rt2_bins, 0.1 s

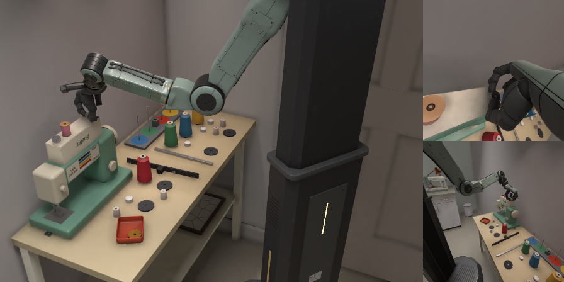R 527 429 290, 0 0 -100, 99 -11 0, 5, tips 20 37 128, 35 69 130, 8 54 76, -13 52 68. Base. Camera -918 764 1102, 74 -41 -54, -48 -88 0

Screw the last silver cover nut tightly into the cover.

0 128 128 128 128 128 128 240 128 128 128 128 130 129 128 128 128 128 128 128 128 128 128
